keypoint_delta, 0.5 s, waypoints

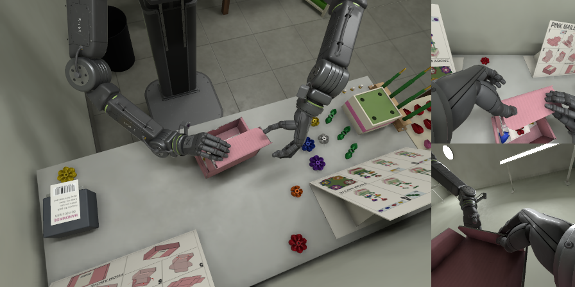R 73 614 235, 97 9 -24, 7 -99 -9, 0, tips 13 33 103, 17 42 105, 2 45 106, -12 46 105, -25 45 94. L 193 583 240, -74 67 -9, -41 -33 85, 54, tips 13 -6 105, 18 -72 106, 3 -73 106, -10 -72 102, -23 -75 92. Base. Camera 1584, 7 93 37, 100 -7 0

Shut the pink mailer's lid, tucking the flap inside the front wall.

R501507499501503502501503501t506534477i498478487m503487493r503488495l502493498 L479517504503505493505500492t500500500i500500500m500500500r500500500l500500500 B500500500
